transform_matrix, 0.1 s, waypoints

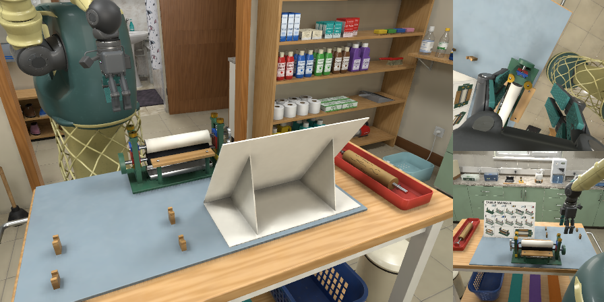R 592 -122 1140, 0 0 -100, -99 16 0, 80. Base. Camera 1475 -445 1439, -68 57 -46, 64 77 0
matrix: -0.156 -0.988 -0.001 0.592 -0.988 0.156 -0.002 -0.122 0.002 0.001 -1.000 1.140; gripper: 0.080
base: 0.000 0.000 0.000

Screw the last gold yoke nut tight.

done
